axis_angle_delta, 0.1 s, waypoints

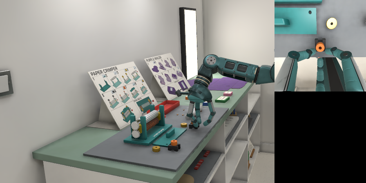R 376 -66 904, 0 0 -100, -84 -55 0, 28, tips 0 -23 152, 21 12 152, -16 10 150. Base. Camera 560 1089 1277, 6 -98 -19, -100 -4 -7

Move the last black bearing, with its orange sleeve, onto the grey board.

position: 0.0 -0.1 -0.8; rotation: -0.30 -0.28 0.91 0.9; gripper: 1.3; thumb: 0.0 0.4 -0.1; index: -0.6 -0.1 -0.2; middle: 0.0 0.0 0.0
